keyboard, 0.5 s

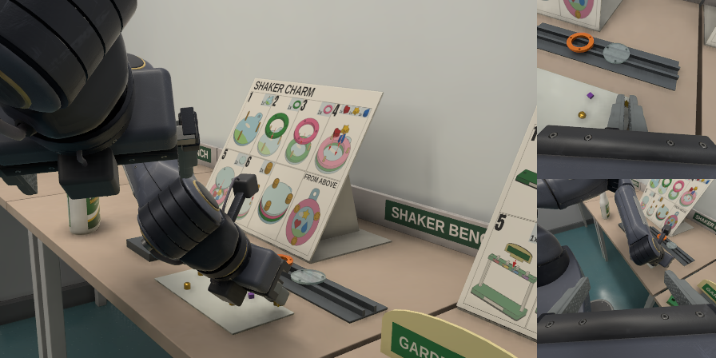R -126 105 467, -11 51 85, 98 -8 17, 110. L 11 338 757, 47 65 59, 78 0 -63, 6. Camera 370, 0 23 97, 100 -1 0

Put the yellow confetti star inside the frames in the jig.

L> a14 r28 w18 e1
